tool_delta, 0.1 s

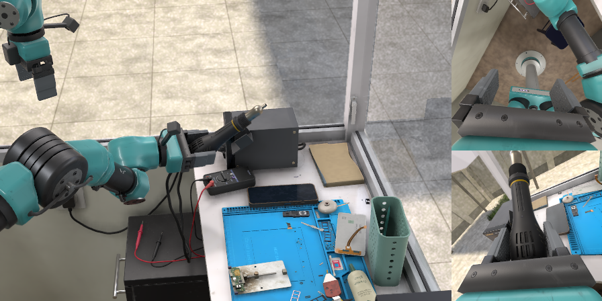R -74 866 1308, 94 11 31, 27 29 -92, 57. L -402 621 1192, 0 100 0, 57 0 -82, 94. Camera 1010, -2 56 83, 100 3 0

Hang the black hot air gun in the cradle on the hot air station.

R488472507500498501491 L500500500
